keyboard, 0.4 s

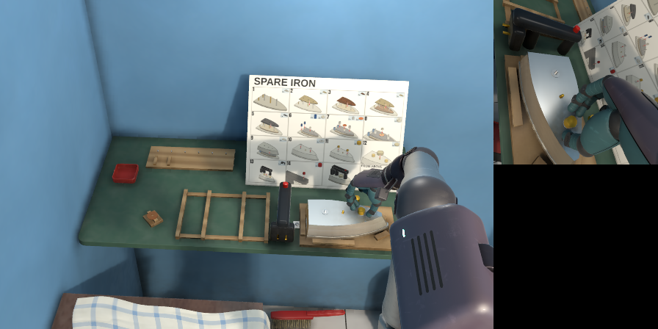R 288 1092 1035, 0 100 -1, -73 1 68, 27, tips 15 26 124, 23 68 125, 7 68 125, -10 40 66, -21 39 60. Base. Camera 2014, 0 67 74, 100 0 0

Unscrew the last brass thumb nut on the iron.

> d1 e26
